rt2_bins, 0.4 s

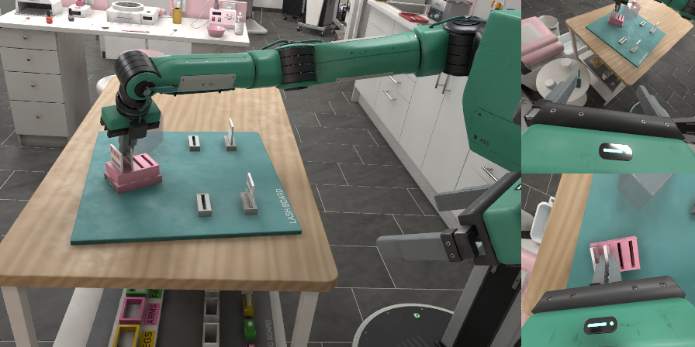R 816 -457 100, 6 -37 -93, -98 -17 1, 4. L 657 200 313, 20 -78 -59, -96 -28 5, 110. Camera 1009 443 573, -45 -74 -50, -88 47 10

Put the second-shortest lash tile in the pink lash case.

0 128 128 121 128 128 128 255 128 128 128 128 128 128 0
